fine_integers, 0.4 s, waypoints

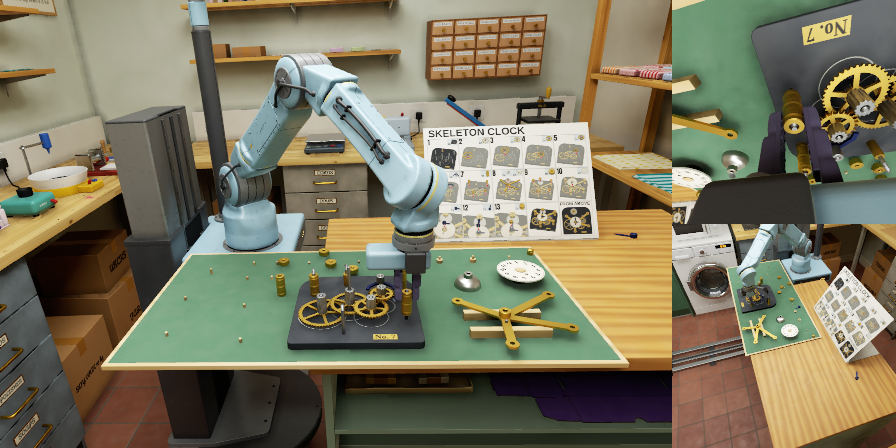R 449 -457 79, 0 1 -100, -100 0 0, 17. Base. Camera 364 -1122 482, -6 92 -38, 100 4 -5
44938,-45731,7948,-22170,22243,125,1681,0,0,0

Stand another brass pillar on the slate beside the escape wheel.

44975,-45649,6906,-22177,22243,126,0,0,8,0
